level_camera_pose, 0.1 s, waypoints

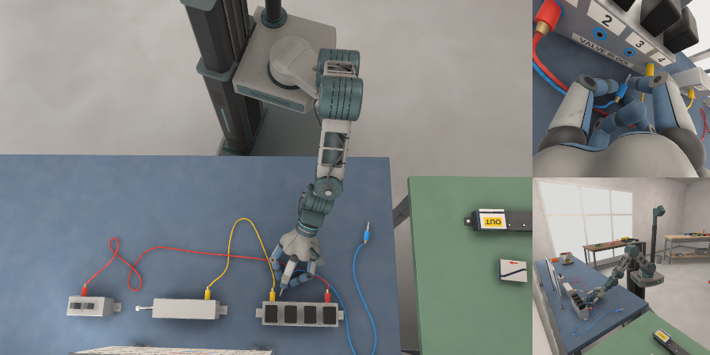R -4 1277 105, -33 61 -72, -91 0 41, 21, tips 0 -20 157, 27 0 157, 0 20 158, 24 0 99. Base. Camera 1292, -5 95 30, 100 5 0
R499819276467561428409500541021t500500500i500500500m500500500r500500500 B500500500

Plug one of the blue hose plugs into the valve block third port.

R499820277468563429409500541022t500499500m500500499r500500501
